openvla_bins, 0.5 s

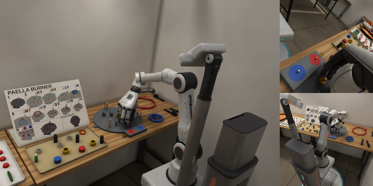R -73 185 1393, -12 91 39, -48 29 -83, 29, tips 21 41 176, 34 92 178, 9 92 178, -14 57 94, -30 55 85. Base. Camera 760, 12 -91 -39

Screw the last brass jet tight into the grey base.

128 129 128 128 130 129 35 128 131 128 128 122 128 128 123 128 128 128 128 128 128 128 128 128 128
